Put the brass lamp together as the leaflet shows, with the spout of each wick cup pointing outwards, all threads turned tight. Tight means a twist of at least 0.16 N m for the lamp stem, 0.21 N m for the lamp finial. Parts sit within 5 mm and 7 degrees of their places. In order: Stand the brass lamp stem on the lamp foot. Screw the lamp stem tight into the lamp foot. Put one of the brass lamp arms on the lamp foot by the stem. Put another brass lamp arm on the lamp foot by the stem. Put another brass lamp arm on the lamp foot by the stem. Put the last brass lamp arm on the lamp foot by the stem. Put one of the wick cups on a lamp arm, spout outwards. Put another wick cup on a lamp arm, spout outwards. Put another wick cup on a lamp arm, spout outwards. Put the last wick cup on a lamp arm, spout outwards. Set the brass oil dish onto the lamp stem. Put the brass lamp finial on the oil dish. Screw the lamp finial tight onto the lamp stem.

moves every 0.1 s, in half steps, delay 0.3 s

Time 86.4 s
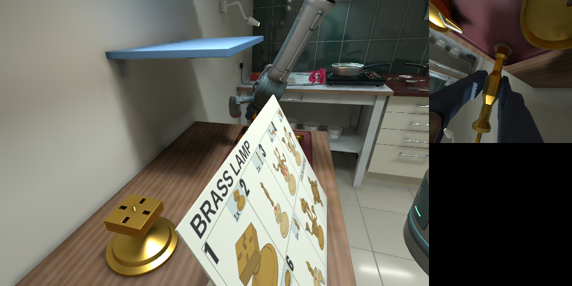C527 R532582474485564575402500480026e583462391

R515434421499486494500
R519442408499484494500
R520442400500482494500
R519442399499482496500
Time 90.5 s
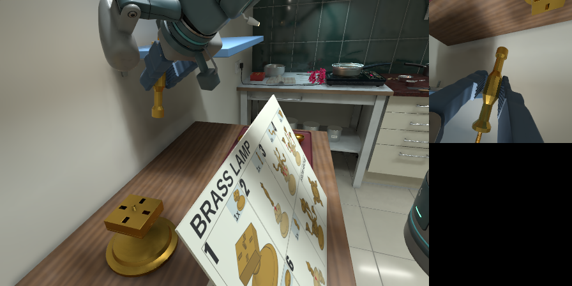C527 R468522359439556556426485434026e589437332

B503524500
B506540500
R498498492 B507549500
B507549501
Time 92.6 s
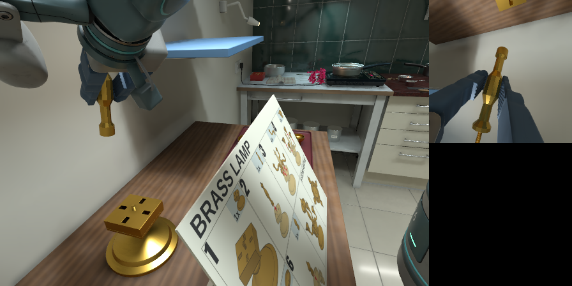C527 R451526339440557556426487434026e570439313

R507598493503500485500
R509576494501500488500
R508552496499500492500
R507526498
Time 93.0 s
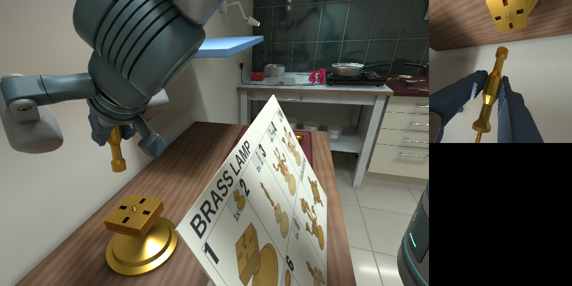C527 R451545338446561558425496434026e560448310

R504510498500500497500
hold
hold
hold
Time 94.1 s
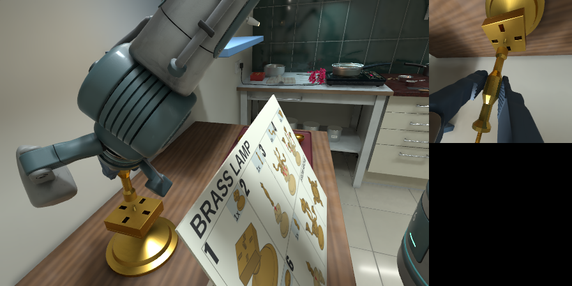C527 R452556337449564558425500434026e556452309

R506516500
R504512498
R503508500
R503504500
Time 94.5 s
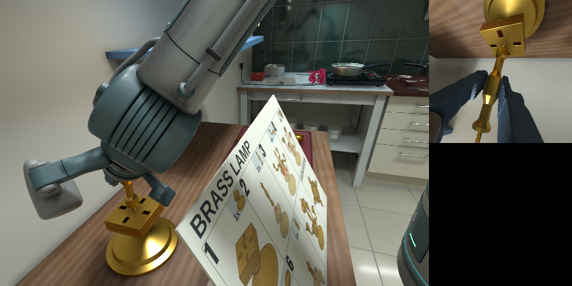C527 R452560336448563558425500434026e554454309

hold
hold
R504502501500500500524
hold
hold
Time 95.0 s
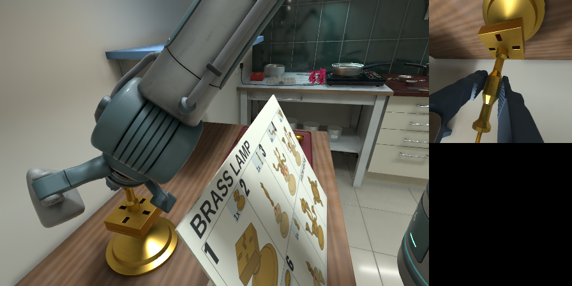C527 R452562336449563558425500434026e554455309

hold
hold
hold
R500496500
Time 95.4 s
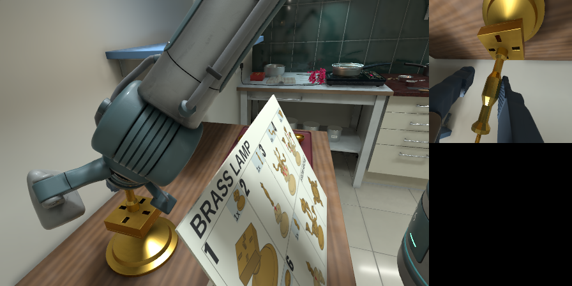C527 R452562336449563558425500434050e554455309

R499494499
R496492496499506499500
R496490496496512496500
R497492500488520492500
R503496505482528488500
R505498506474534485500
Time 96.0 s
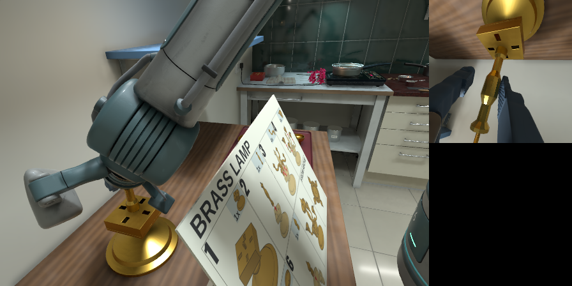C527 R451562336451564559423500436050e553456308

R508498503469532482500
R507498500465522480500
R509500496465510476500
R509500491469490472500
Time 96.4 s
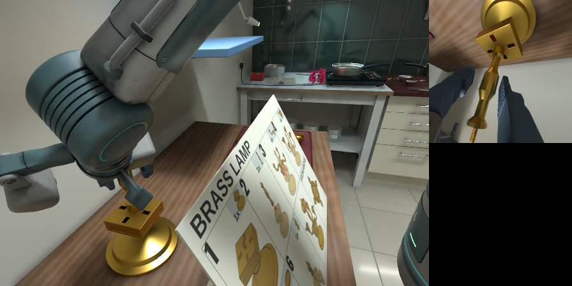C527 R451561336469576558412500453050e550460310

R509502486473470468500
R511500488479450467500
R513500487482438468500
R516498487485432470500
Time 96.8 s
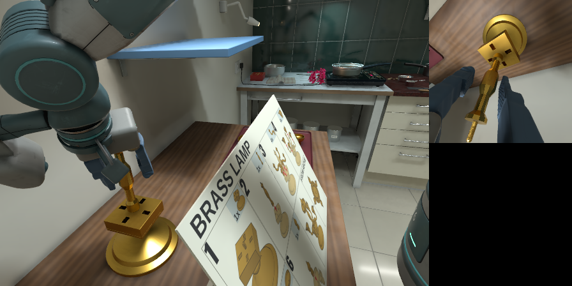C527 R452562335486591540412506454050e547462315

R517498489485430473500
R517496489483430478500
R517494493480434482500
R515492494478446485500
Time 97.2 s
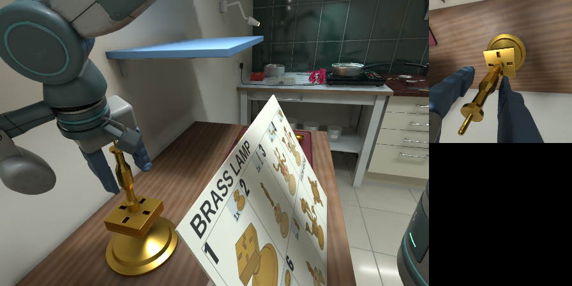C527 R454562332493597524442516420050e547463319

R513492494480458489500
R509494494482472493500
R505492495486482498500
R506494497490492499500
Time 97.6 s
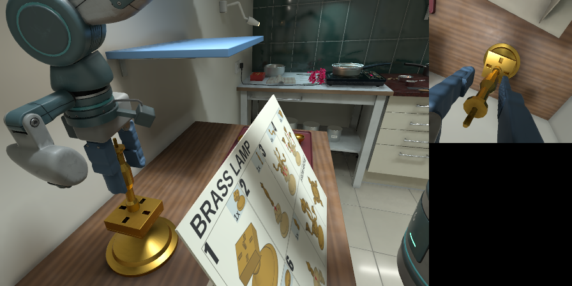C527 R457561331498600509483508402050e547463323

hold
R504498502
R502498502500500500500
hold
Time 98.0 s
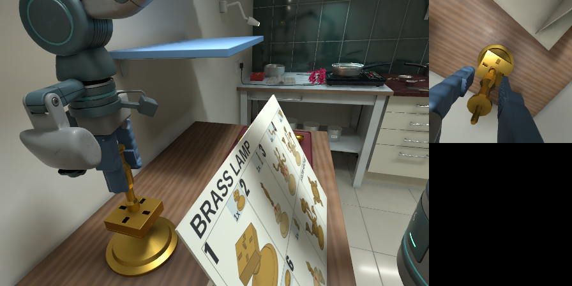C527 R458561330500600500495500400050e547463325

hold
R504496500
hold
hold
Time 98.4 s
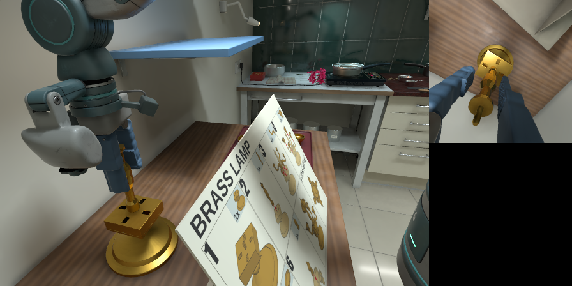C527 R457561330500600500495500400050e547463325

R504496506500500500489
R503496510
R503496512
R502496508500500500460
R504496506500500500461
hold
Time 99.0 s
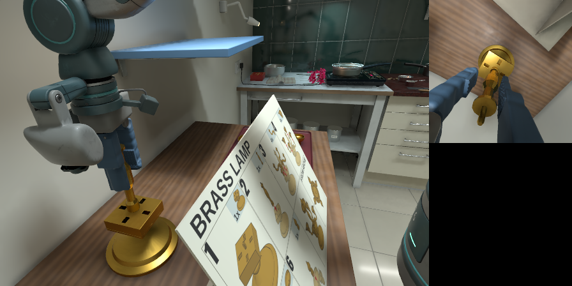C527 R457561331500600500494500400039e547463326

hold
R502496502500508500500
R498496502500546500500
R494496504500588500500
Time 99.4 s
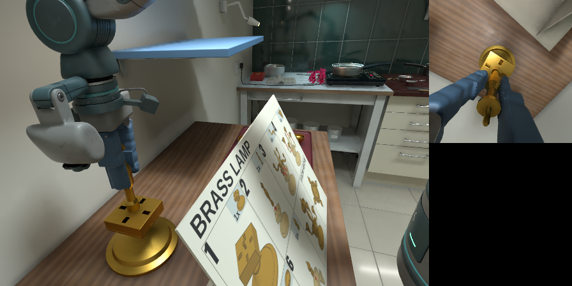C527 R457561332500600500494500400026e547463326

R493496505500612500500
R493496509500616500500
R495496510500618500500
R496496513500618500500
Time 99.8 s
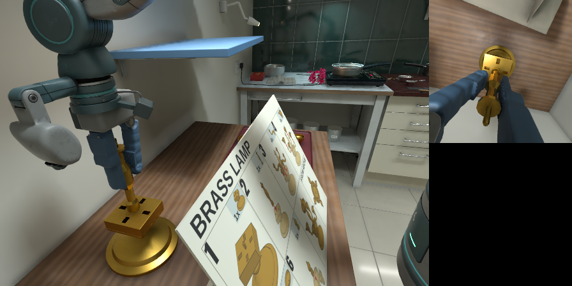C527 R456561332500600500446500416026e546465326

R498496513500616500500
R501496513500616500500
R504496515500618500500
R507496514500618500500
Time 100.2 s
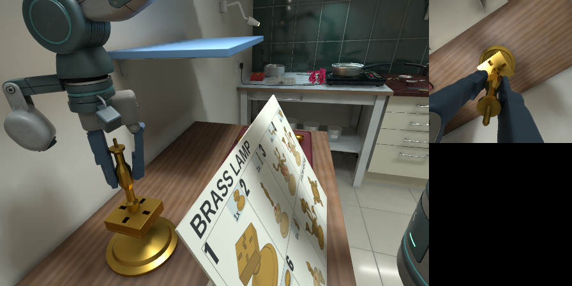C527 R454561335500600500401500484026e545466328

R509496512500616500500
R513496512500616500500
R513496510500618500500
R515496507500610500500
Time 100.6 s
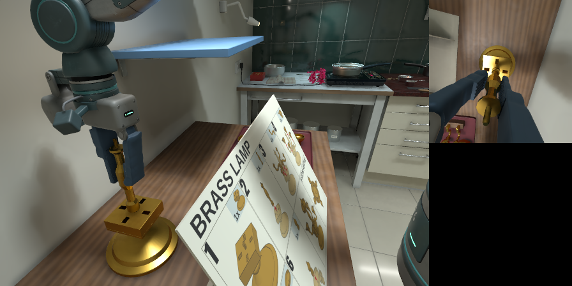C527 R455561337500600500422500563026e545466329

R509496505500570500500
R505496504500528500500
hold
hold
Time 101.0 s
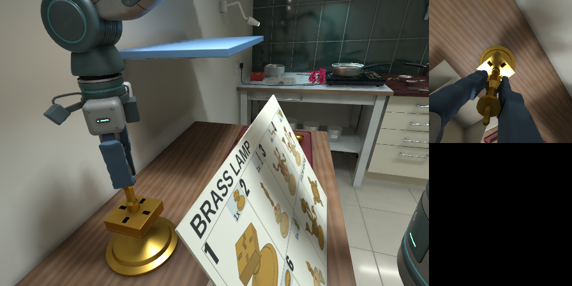C527 R457561339499600500484500599026e547464329

R502496502500500500513
hold
hold
hold
R504498499500496500500
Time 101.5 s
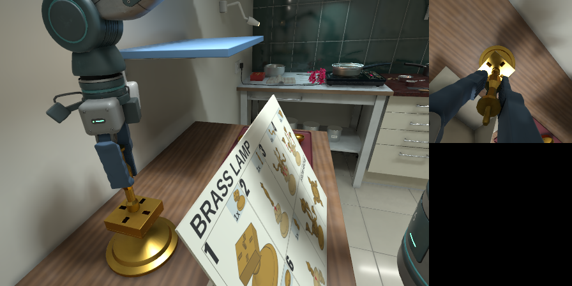C527 R457561339499600500485500599029e547464329

R502498502500486500500
R499496508500468500500
R493496505500436500500
R490498497500406500500
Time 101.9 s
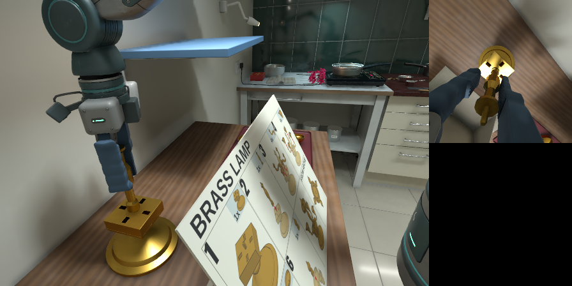C527 R457561339499600500481500598039e547464329

R489498489500392500500
R490496486500388500500
R494496483500388500500
R498498482500388500500
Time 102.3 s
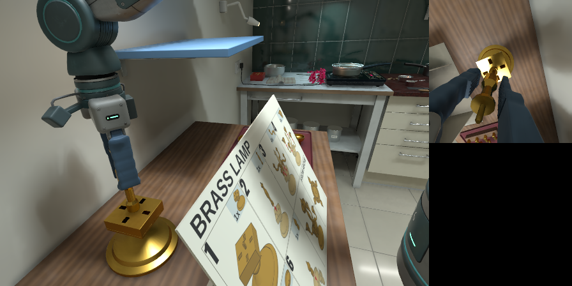C527 R454561339500600500430500571039e545467329

R501496482498388501500
R503496485498388502500
R508496486500388502500
R512496484500388500500
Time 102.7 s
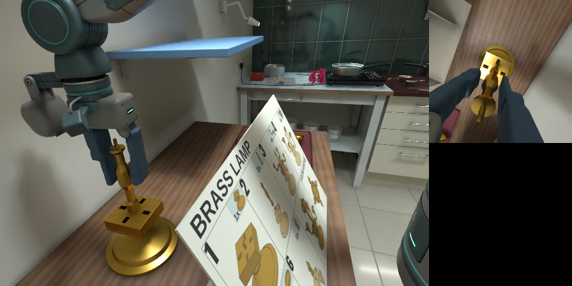C527 R453561335500600500400500499039e544468328

R515498485500388500500
R516498487500388500500
R519496493500388500500
R520496495500388500500
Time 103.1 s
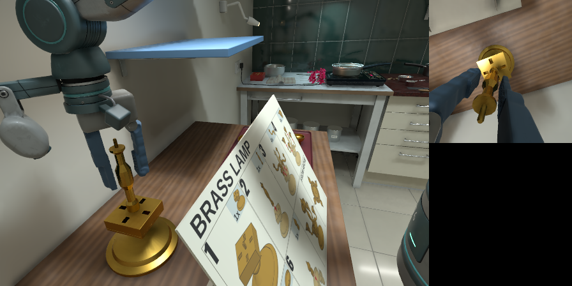C527 R454561332500600500431500427039e545466326

R521498499500388500500
R520496501500388500500
R520496507500388500500
R520496509500388500500
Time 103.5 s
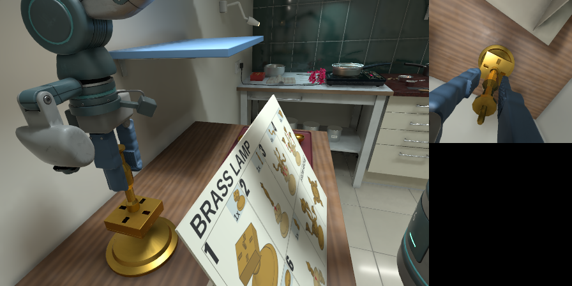C527 R458561331500600500514500401039e547463325

R518498513500388500500
R515496514500388500500
R509496516500388500500
R507496517502388499500
